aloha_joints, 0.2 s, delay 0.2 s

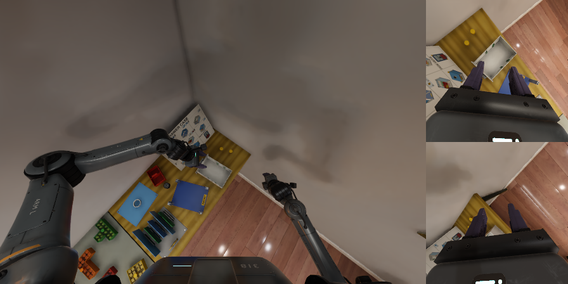R joints -31 26 -7 113 -10 -59 -72, 316 -311 999, 36 -9 -93, -91 -26 -33, 48. L joints 61 39 -93 103 -48 -10 -125, 398 51 1106, -1 -48 -88, -100 -4 3, 55. Torso joints 738. Base. Head 0 69. Camera 216 0 1846, 36 0 -93, 0 -100 0
[1.058, 0.681, -1.625, 1.793, -0.839, -0.174, -2.178, 0.59, -0.537, 0.452, -0.121, 1.967, -0.178, -1.021, -1.251, 0.51, 0.738, 0.000, 0.000, 0.000, 0.000, 1.198]

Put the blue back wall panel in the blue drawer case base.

[0.772, 0.909, -1.688, 2.142, -0.479, -0.811, -1.874, 0.22, -0.537, 0.453, -0.123, 1.967, -0.175, -1.021, -1.252, 0.51, 0.738, 0.000, 0.000, 0.000, 0.000, 1.198]
